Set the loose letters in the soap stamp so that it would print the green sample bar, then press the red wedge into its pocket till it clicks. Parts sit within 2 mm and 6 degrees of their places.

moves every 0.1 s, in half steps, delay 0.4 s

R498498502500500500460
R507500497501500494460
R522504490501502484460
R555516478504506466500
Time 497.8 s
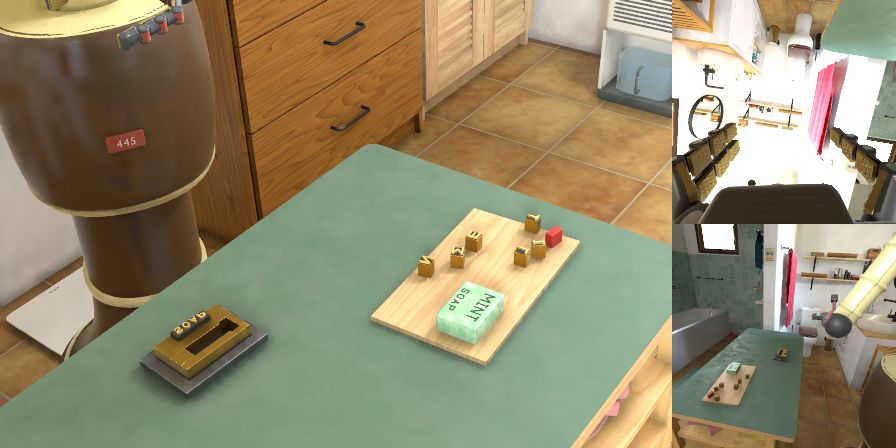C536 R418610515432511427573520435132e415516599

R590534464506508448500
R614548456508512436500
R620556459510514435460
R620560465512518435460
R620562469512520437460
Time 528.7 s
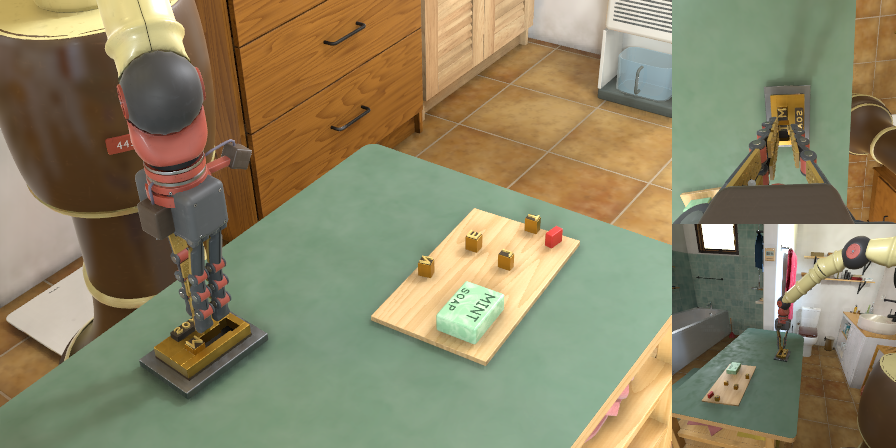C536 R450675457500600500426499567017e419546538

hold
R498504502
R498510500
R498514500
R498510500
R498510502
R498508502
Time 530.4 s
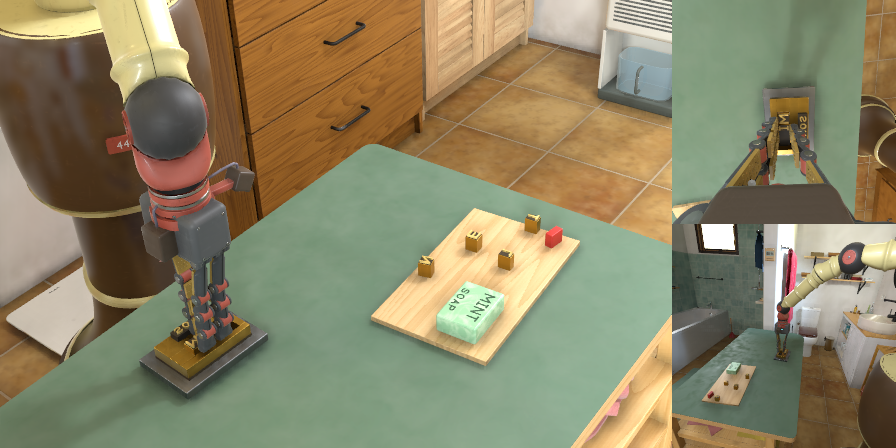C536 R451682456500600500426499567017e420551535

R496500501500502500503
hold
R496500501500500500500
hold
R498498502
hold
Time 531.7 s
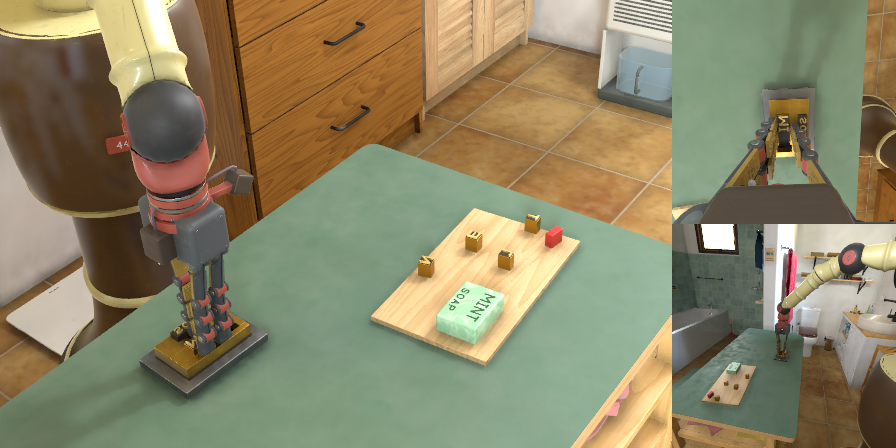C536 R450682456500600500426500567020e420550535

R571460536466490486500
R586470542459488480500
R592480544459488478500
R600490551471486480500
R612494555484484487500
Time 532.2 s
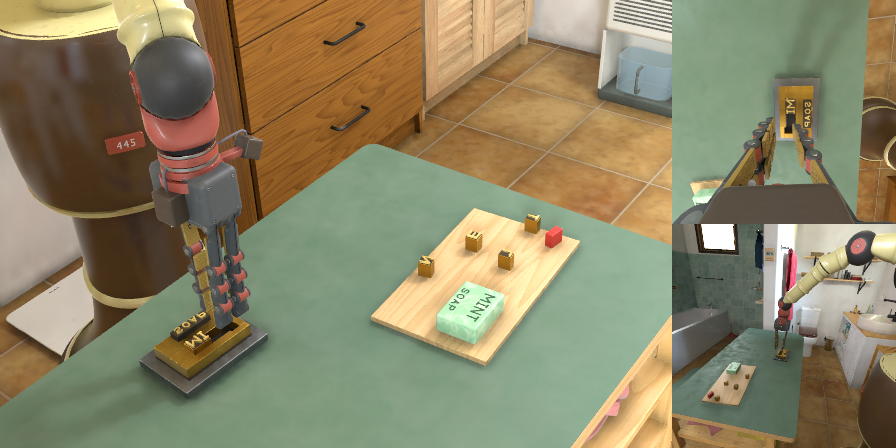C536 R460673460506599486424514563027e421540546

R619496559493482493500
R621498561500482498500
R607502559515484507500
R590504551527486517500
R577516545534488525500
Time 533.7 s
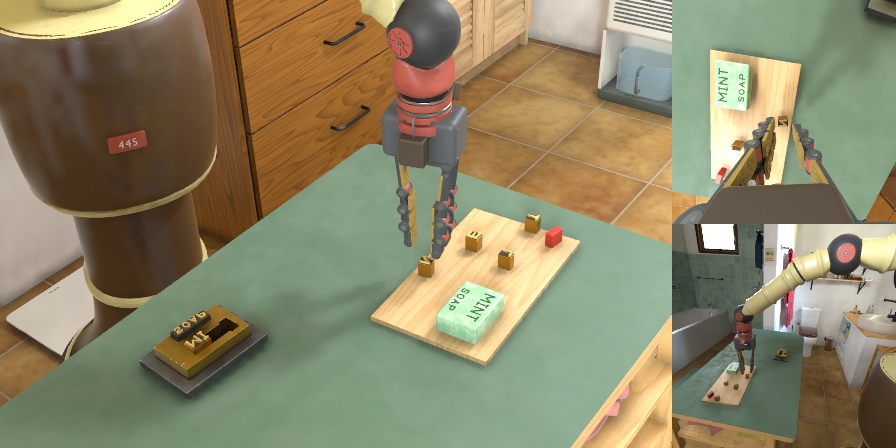C536 R519678490500600500408500539027e454552553

R498516502
R498524502
R498522502500500500486
R498516502
R498506502
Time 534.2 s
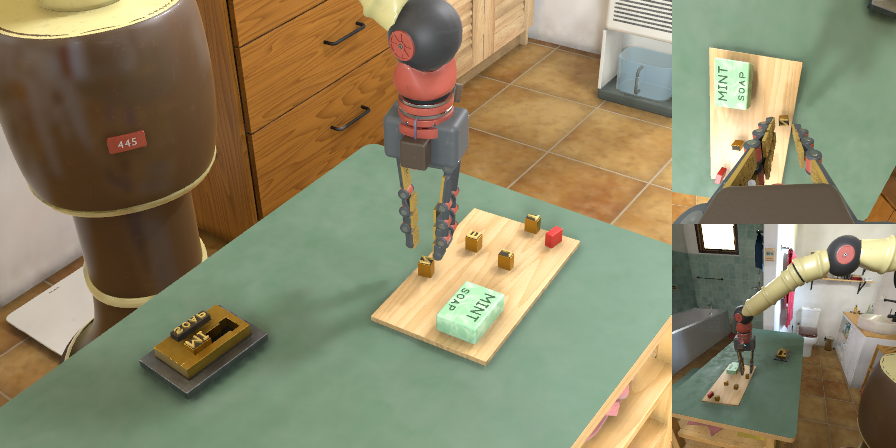C536 R519679491500600500408500540027e454553552

R498500502
hold
hold
hold
R498488502
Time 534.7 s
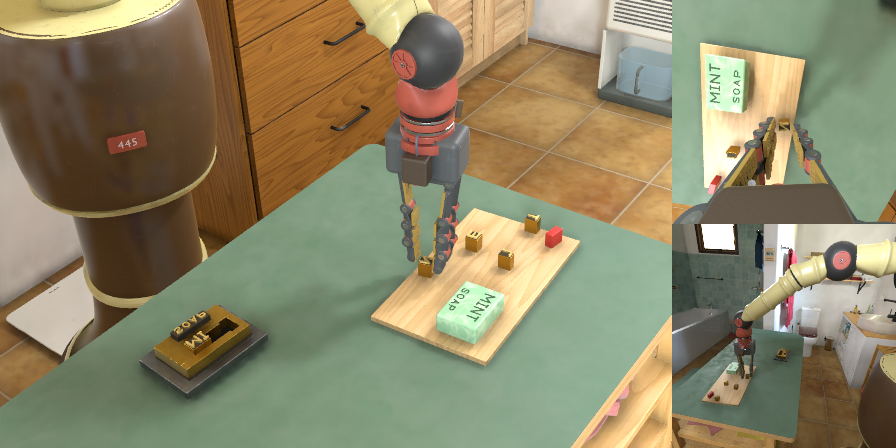C536 R519684490500600500408500540023e455557551

R498476502
R498460500
R496450499
R487446494496502497500
R474450489493504495500
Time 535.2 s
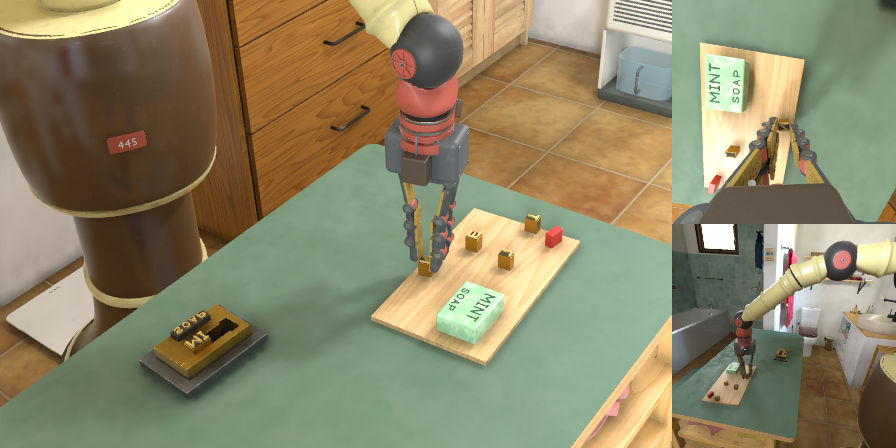C536 R519683490500600500408500540017e455556552

R453458479486508485500
R438464470478510478500
R425474466472510474500
R423482465470510474500
R418488460471512478500
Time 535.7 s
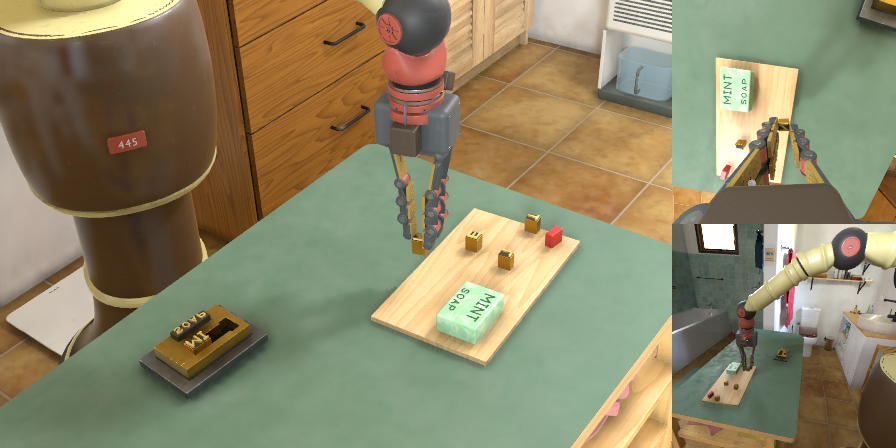C536 R515672488505600495409506542017e449545555

R409492455477514483500
R394494448485516493500
R382498445496516501500
R382500447508516510500
R387502450521516516500
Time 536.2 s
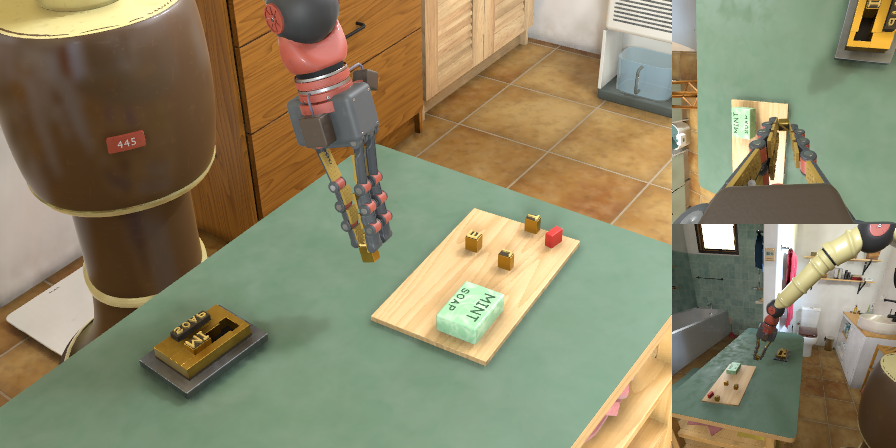C536 R495668478523593471418534546017e431534560

R400506457531514520500
R412512461537512521500
R424516470535510519500
R436518474530510516500
R452516483520508512500
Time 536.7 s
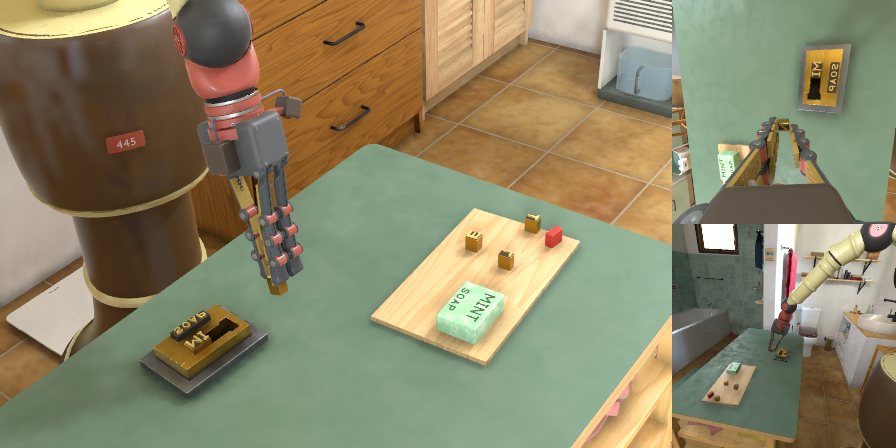C536 R470669466514596475423526557017e423533555

R467512490511504506500
R482504497504502503500
hold
hold
hold
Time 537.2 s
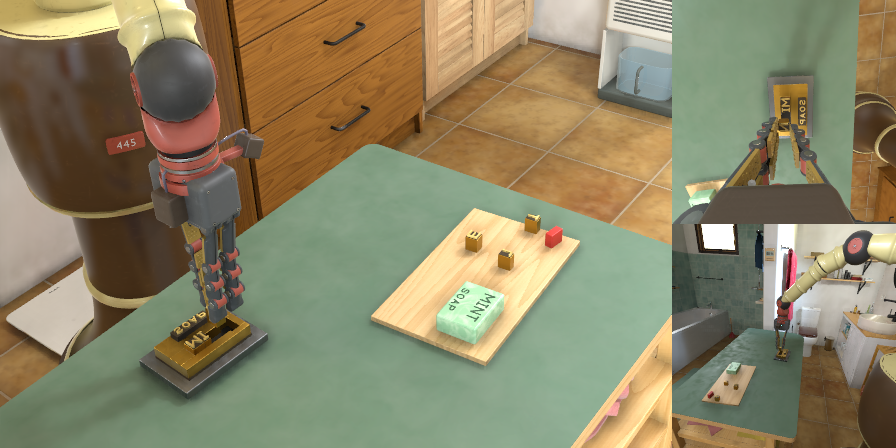C536 R453675459500600500426500567017e421543538

hold
hold
hold
R500498502
hold
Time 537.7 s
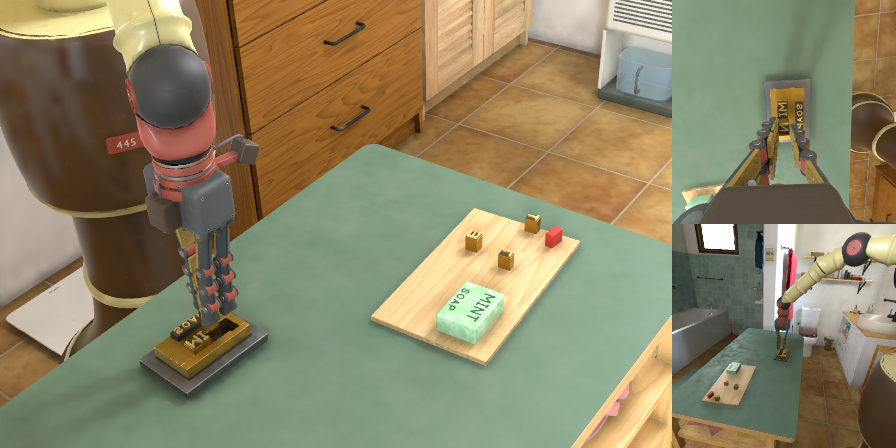C536 R453675459500600500426500567017e420543538

hold
R498496500
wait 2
R498502502
R498508502
R498512502
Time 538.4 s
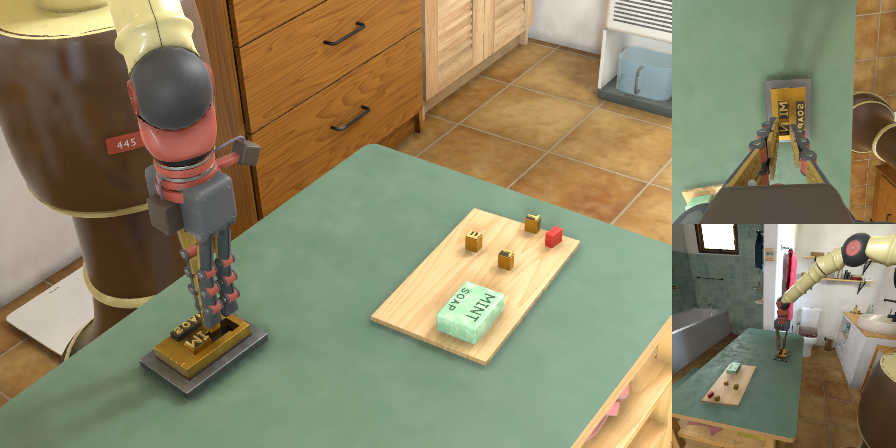C536 R453675459500600500426500567017e421544538

R498510502
R498510502
R496508501
R496508501
R498508500
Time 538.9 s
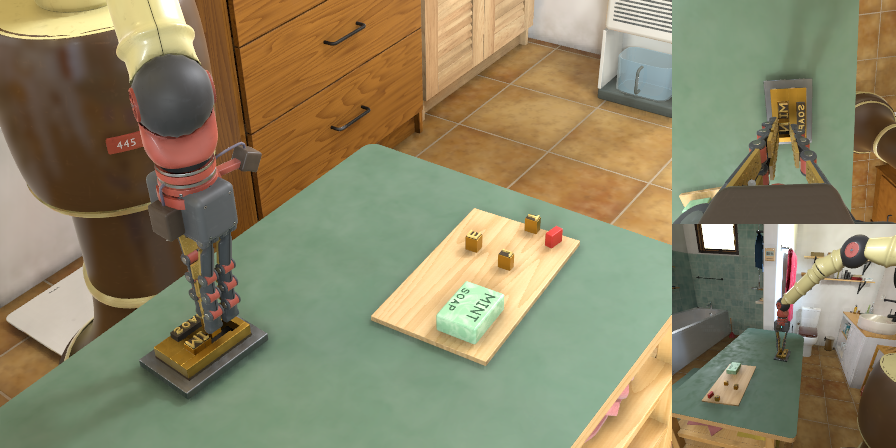C536 R453677459500600500426500567017e421545537

R498510500
R496508499
R496504499
R496504499
R496502499
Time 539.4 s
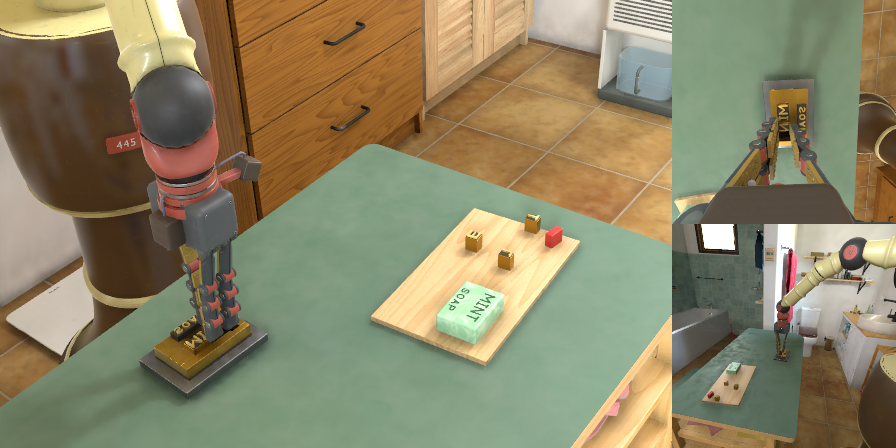C536 R453681459500600500426500567017e421547536

R496502499
hold
hold
R496502499500500500514
R496502499500500500503
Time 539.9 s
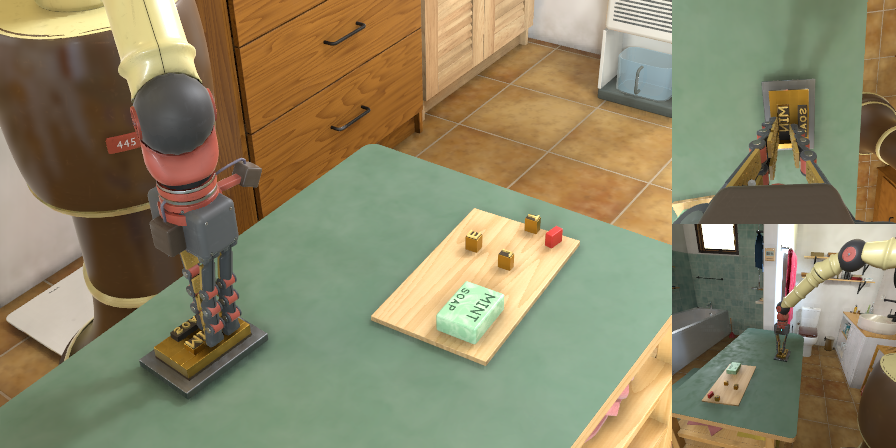C536 R453682458500600500426500567017e421548535

hold
hold
hold
hold
hold
hold
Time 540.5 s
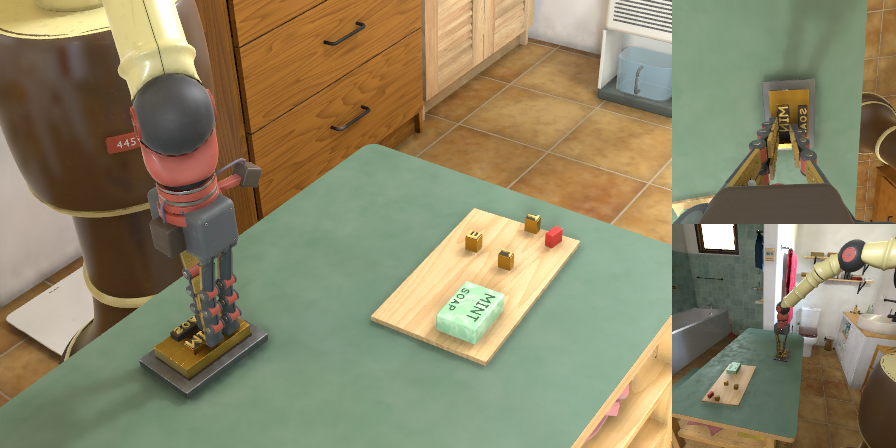C536 R453682458500600501426500567019e421549535

hold
hold
R498484502
R499470504498500500507
R511456508494498497500
R527454517491498496500
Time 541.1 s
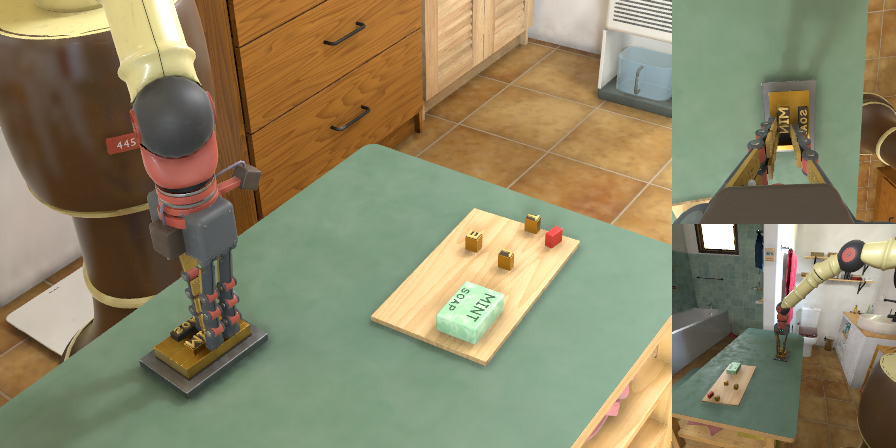C536 R452683458500600500426500567020e421549535

R554456526479498490500
R577462537468498484500
R589474545462496477500
R593482548462496475500
R602490554473494479500
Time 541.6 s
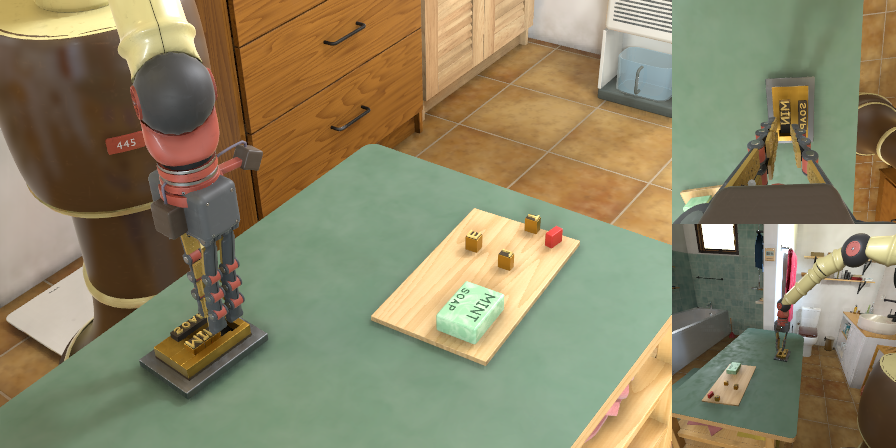C536 R455676460501600497426503567020e421543539

R615492558487494483500
R625496562496494489500
R626498564500492490500
R626496566502492490500
R624494568502492490500
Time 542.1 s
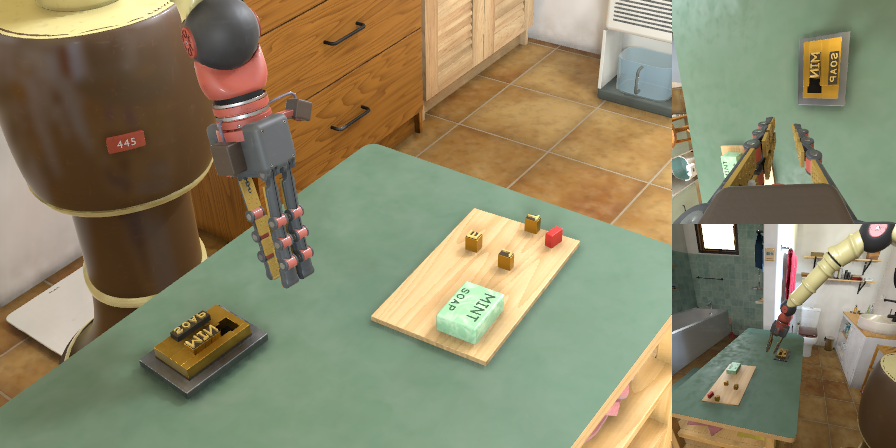C536 R480670472519593469427535558027e427533558

R624494568502492490500
R624494566502492490500
R615498560507494497500
R602502556515494507500
R587504547521496516500
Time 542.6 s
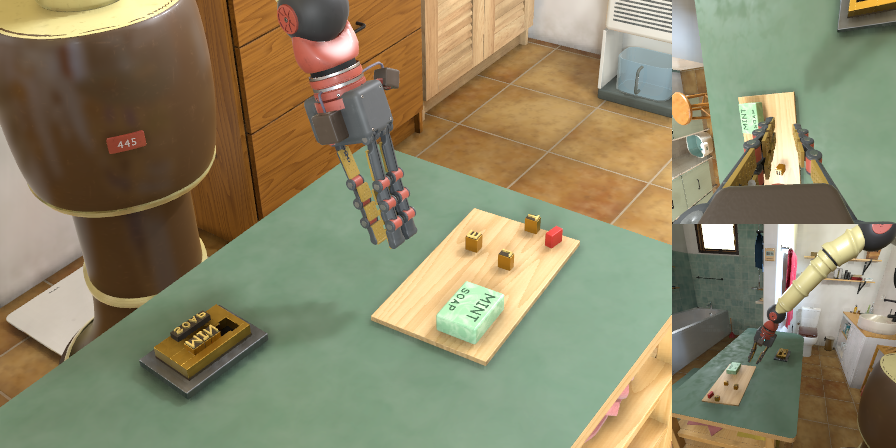C536 R512670488528591470426540554027e441535564

R576506541524496523500
R570514539525496529500
R566520539525496529500
R558524537520496526500
R549522532514498521500
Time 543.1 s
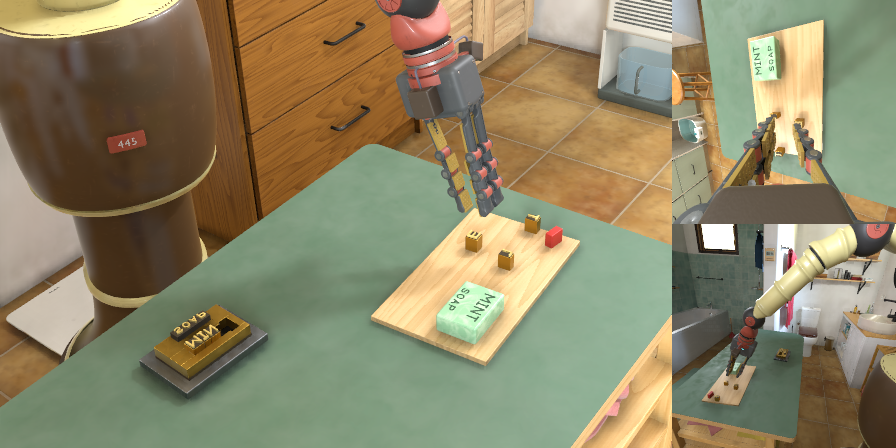C536 R539671501524595481422531555027e457544565

R534516525510498512500
R519510516505500507500
R507502507
R501498504500500500500
hold
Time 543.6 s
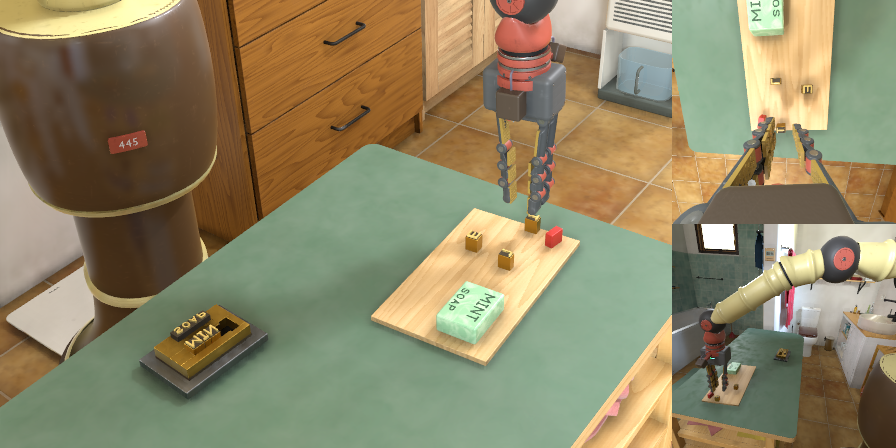C536 R555677510501600498417502555027e473563562

hold
R498506500
R500516498500500498500
R498524500
R498522500500500498486
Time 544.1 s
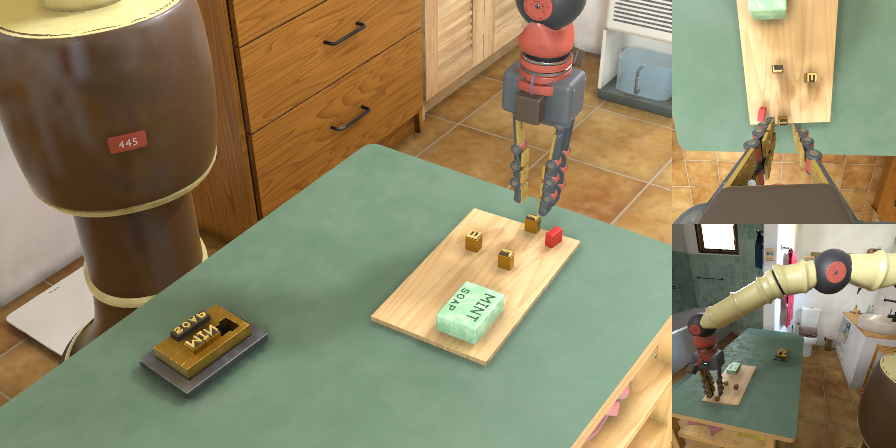C536 R557679511499600500417500555027e475565562

R496516501500500500500
R498508502
hold
hold
R496496501
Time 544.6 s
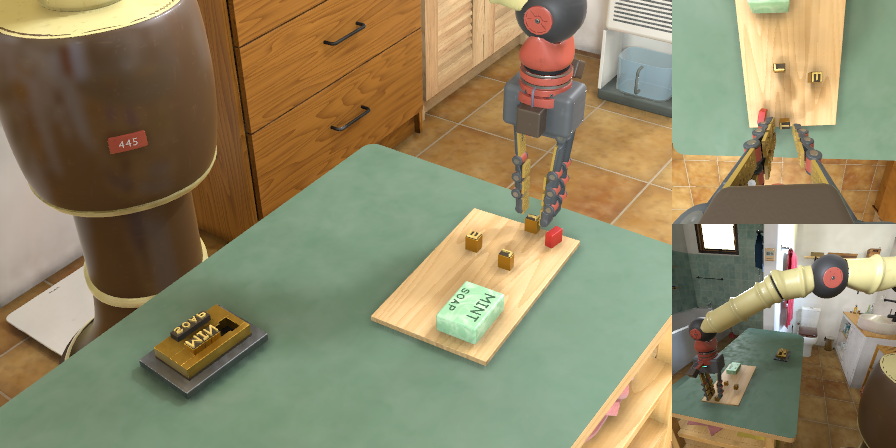C536 R557684511500600500417500555027e476569561

hold
hold
hold
hold
hold
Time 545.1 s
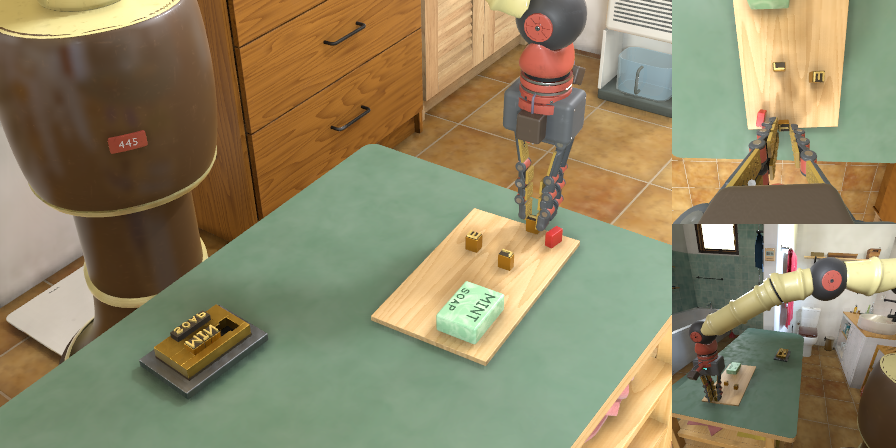C536 R557685511500600500417500555017e476570561

hold
R495486503
R495474503
R498458502
R496450499
R487448495498500498500
R474450489495502493500
R453458479491502484500
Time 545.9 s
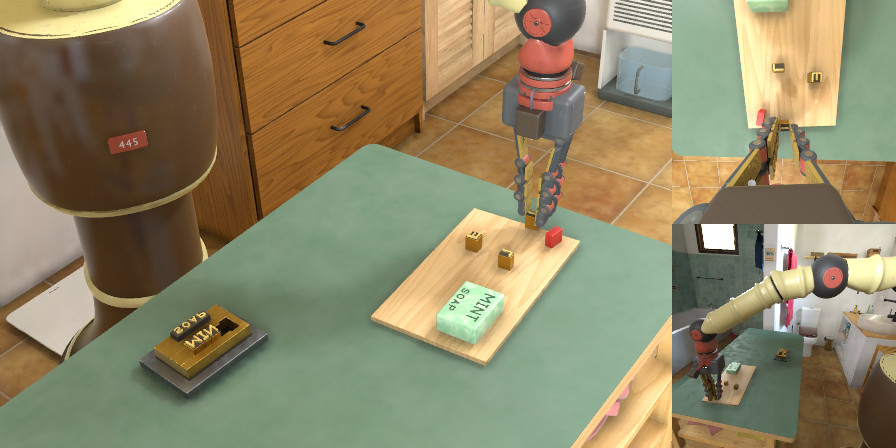C536 R557681511500600500417500555017e475567562

R436464470484502477500
R427474466479502472500
R427482466477504471500
R429488466477504473500
R426490462478504476500
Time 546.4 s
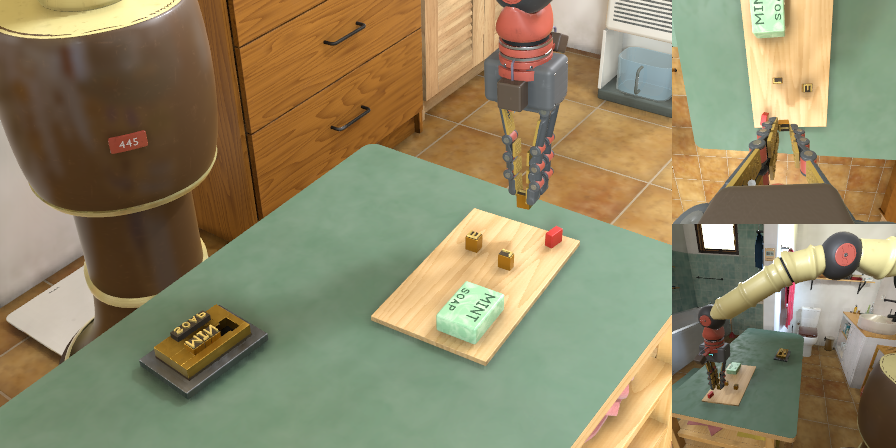C536 R551672508508600495417509556017e469555563

R409492455484504487500
R390494447490506498500
R378496443497506506500
R375498442499508508500
R375498442500508510500
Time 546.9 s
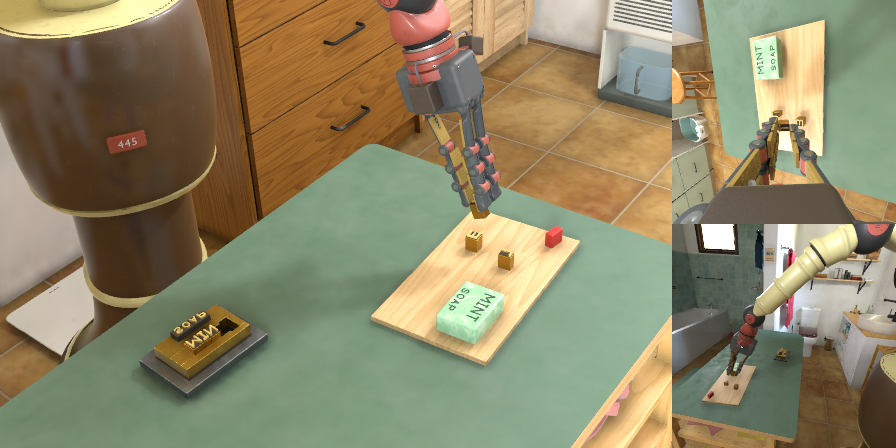C536 R530669497530592475425539553017e448537566

R375498442500506510500
R375496440498506510500
R375498440500508508500
R378498443506508511500
R384502448513506517500
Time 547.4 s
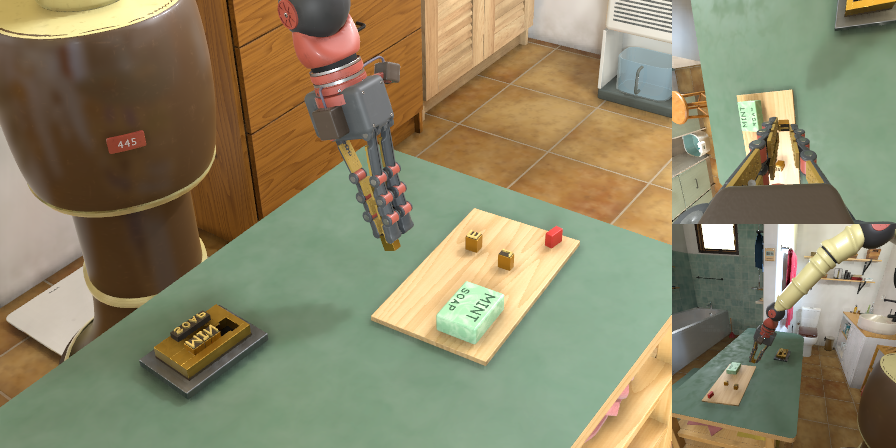C536 R500669482524593472426536557017e435532560

R395506452525504521500
R406510458532504524500
R421516465533504520500
R432520471527504517500
R449516480518502512500
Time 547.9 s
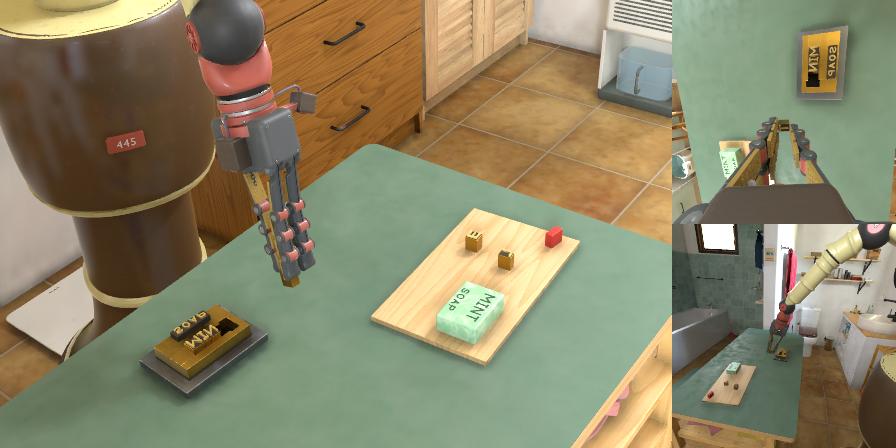C536 R471670468513597479426523563017e424532551

R466510488509500506500
R484504497504500503500
hold
R498496502
hold
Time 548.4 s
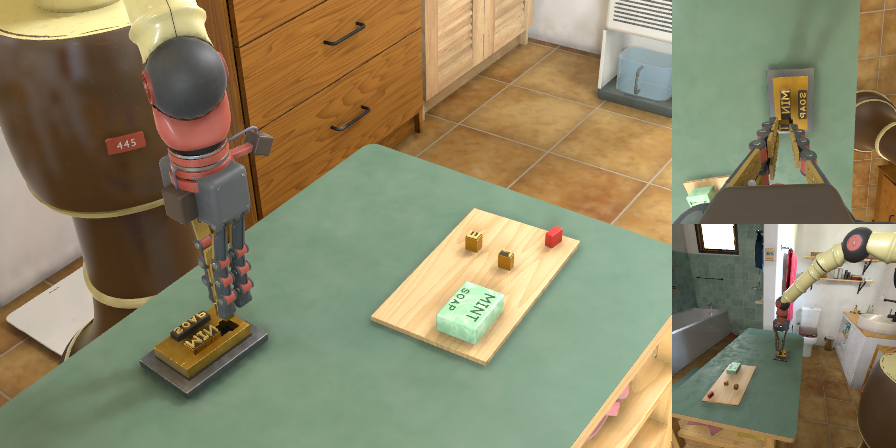C536 R456675461500600500426500567017e422541538

hold
R498504502
R498510502
R498514502
R498510502
R498510502
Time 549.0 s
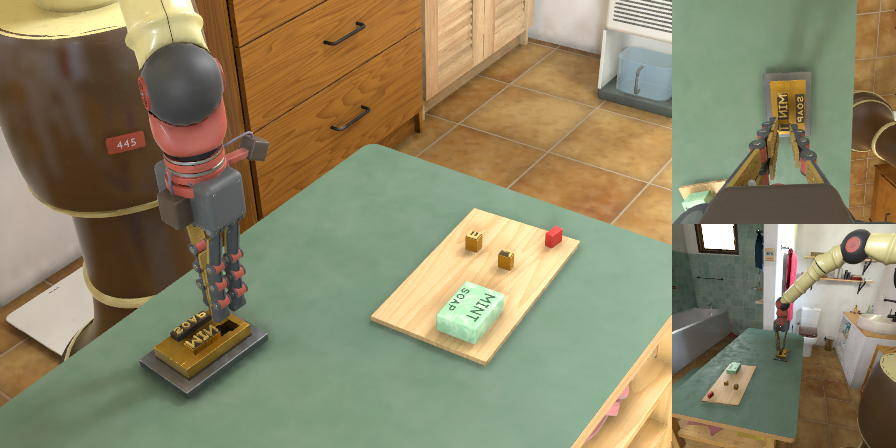C536 R455675461500600500426500567017e422542538

R498508502
R498508502
R498506500
R496506499
R496508499
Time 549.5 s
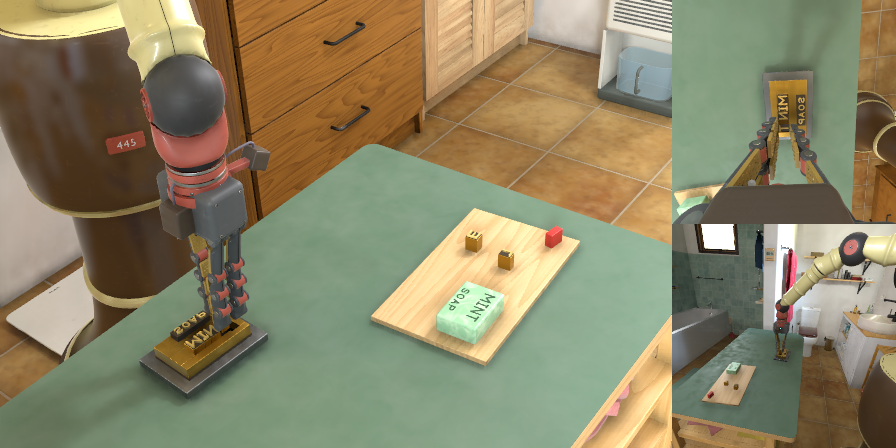C536 R455679461500600500426499567017e423544536

R496506499
R496506499
R496502499
R496502501498500498500
hold
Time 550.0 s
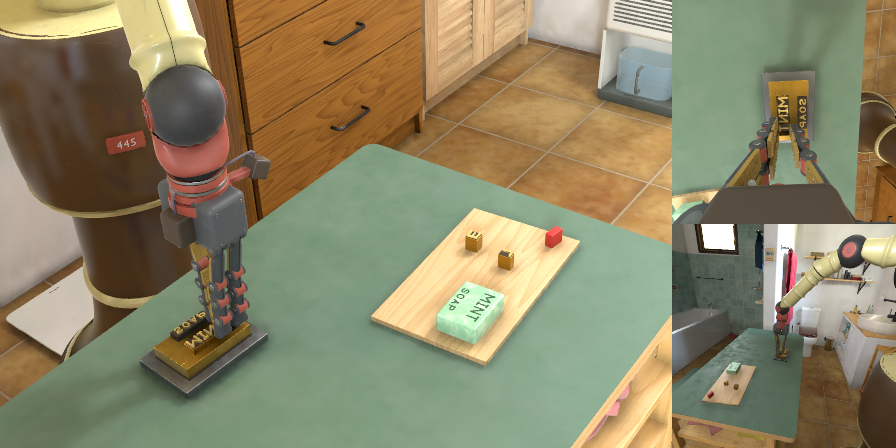C536 R455682461500600500426499567017e423546535

hold
hold
R498502500500500500514
R498502500500500500503
hold
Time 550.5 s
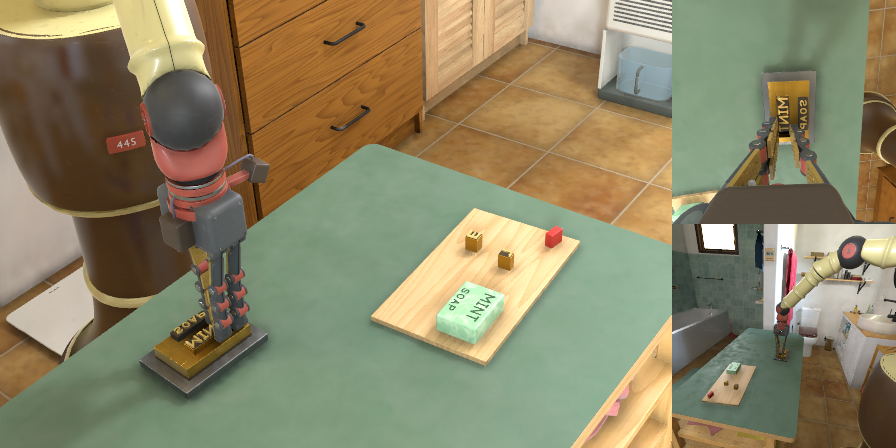C536 R455682461501600500426500567017e423546535

hold
hold
hold
hold
hold
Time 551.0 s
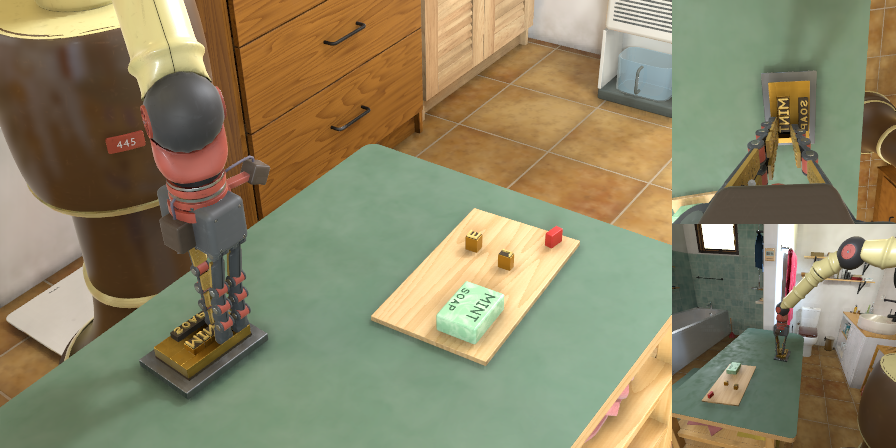C536 R455683461500600500426500567025e423546535

hold
R495486503
R499472504500500500512
R511456506496494499500
R530452514491488496500
R558454525478476490500
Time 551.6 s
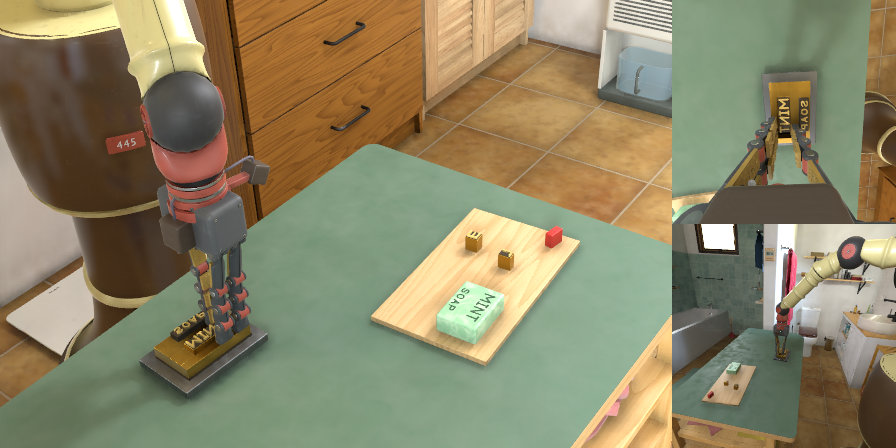C536 R455683461500600500426500567020e423546535

R583460534466466486500
R597470538457460482500
R603480539455458481500
R610490543466454488500
R621494547480450496500
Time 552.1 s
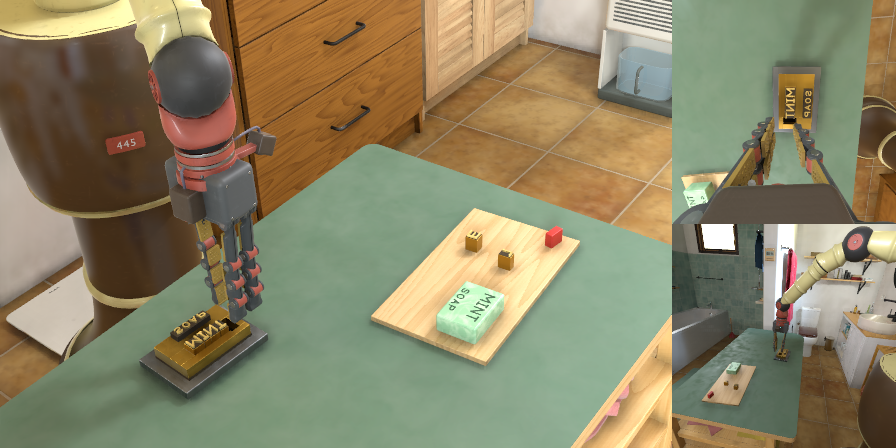C536 R463674464505599490419510558033e425536546

R629496549487448504500
R629498550489448504500
R628496554487448504500
R626494556487448504500
R628492554485448503500
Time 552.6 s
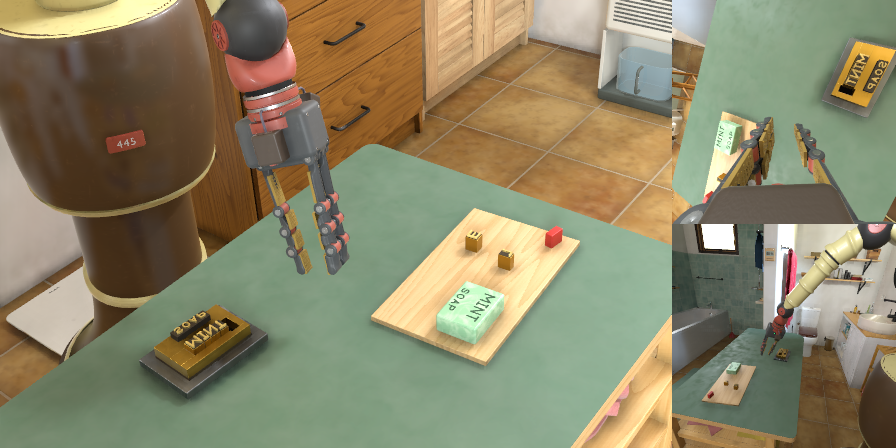C536 R491670474523592468406529517033e433533557

R627492550485450503500
R611498547496456511500
R592502540508462522500
R579504533517466530500
R572508530518468532500
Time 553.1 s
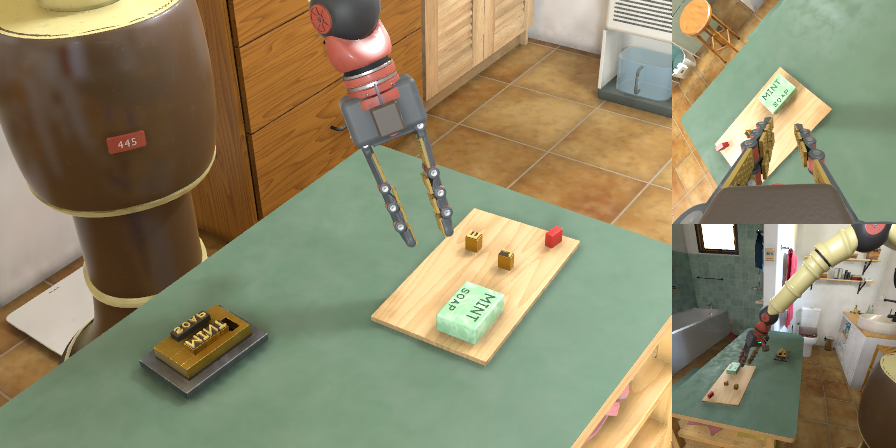C536 R524670487532590469407523471033e447538563

R567514531518470532500
R564522530519472530500
R560524529518474526500
R551522524513478519500
R535516519508484512500
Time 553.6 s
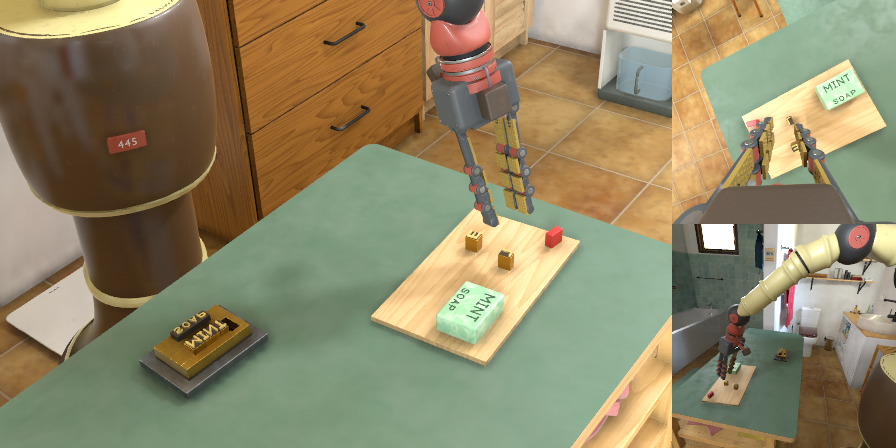C536 R547672496518597486417508445033e464551560

R520510512505490507500
R507502507502494502500
hold
hold
hold
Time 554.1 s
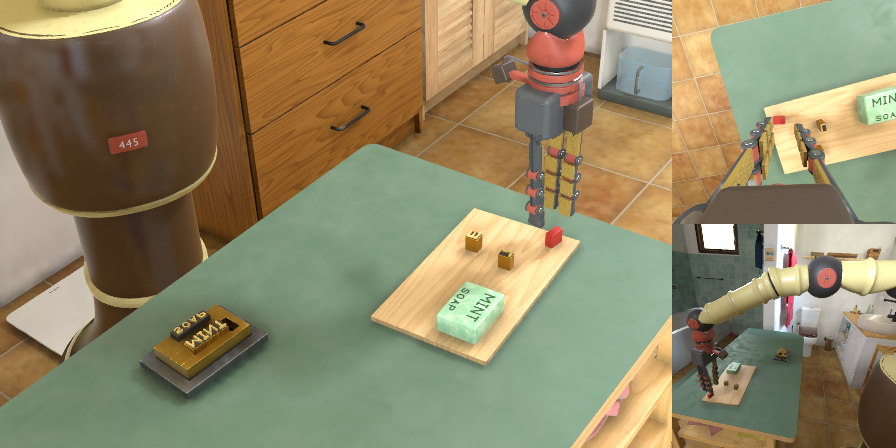C536 R560678502500600500428500430033e477572557

R498496502
R498502502500502500500
R497512504500506500500
R495522505500506500500
R495524505500504498500
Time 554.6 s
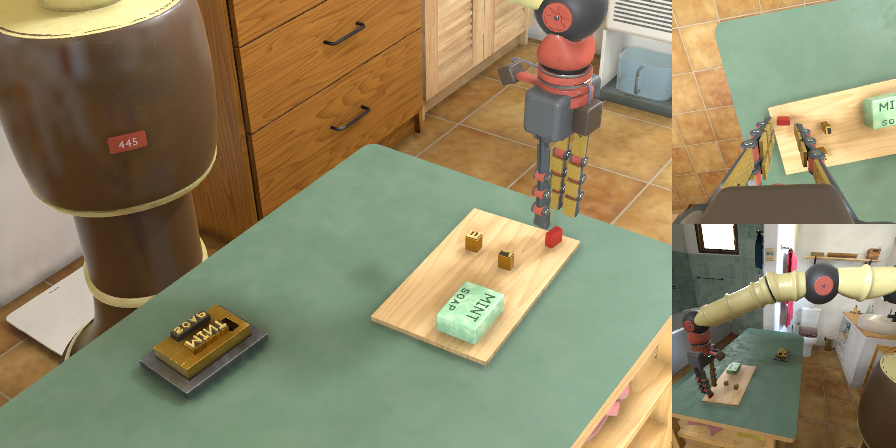C536 R561678502500600500430500429033e477573557

R495520503500502498482
R498512502
hold
hold
hold
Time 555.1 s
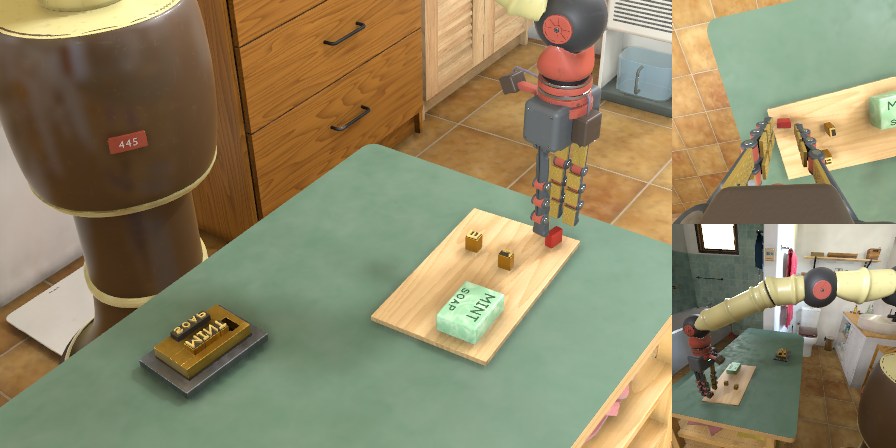C536 R561683503500600500427500431033e478576557

hold
R496496501
hold
hold
hold
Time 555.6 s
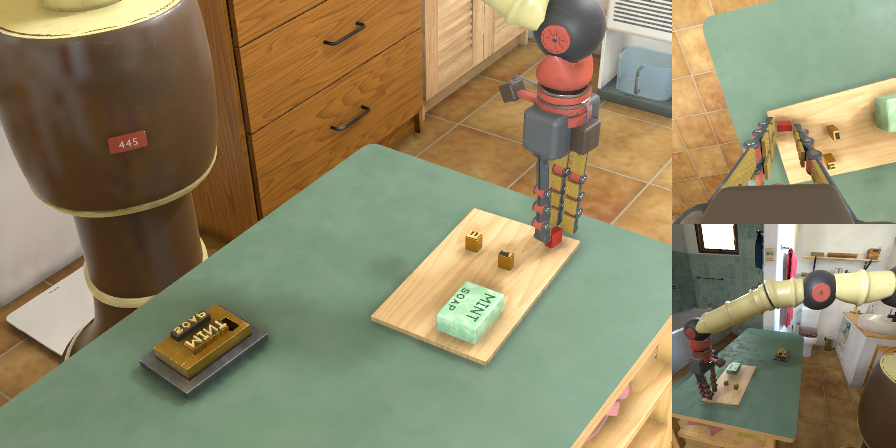C536 R561685503500600500427501432024e478577557

hold
R496486501
R496476501
R498460502
R495450503
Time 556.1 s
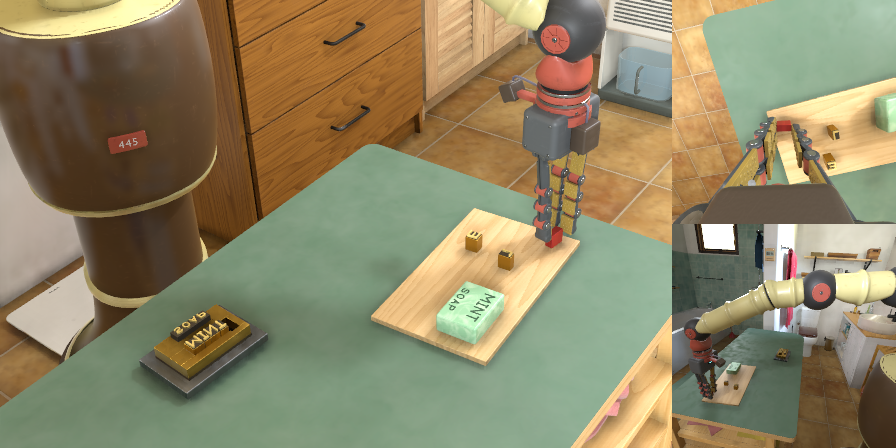C536 R561685503500600501427501432023e478577557

R486446499498504498500
R473450493495510493500
R456460484490518486500
R441466479488524479500
R431476475484526475500
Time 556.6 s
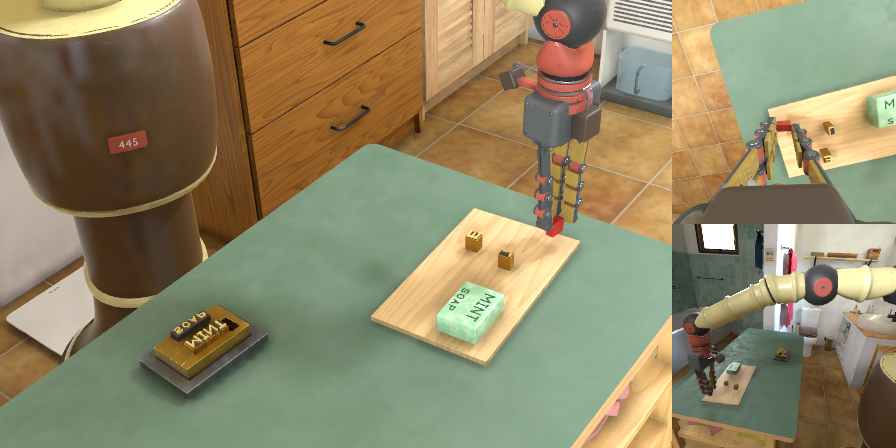C536 R561678503501600500427501432023e477570558

R429482475483526470500
R429488475481528470500
R427488474483530470500
R414490470488534475500
R399494463497540483500
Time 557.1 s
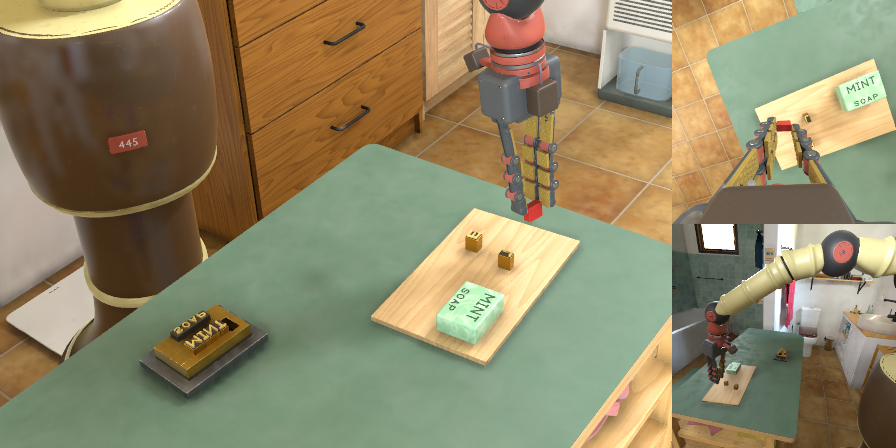C536 R550670498514599491418506444023e466551560

R384496456506544491500
R376498455511548496500
R372498454513548496500
R372498454513550496500
R372498454513550496500
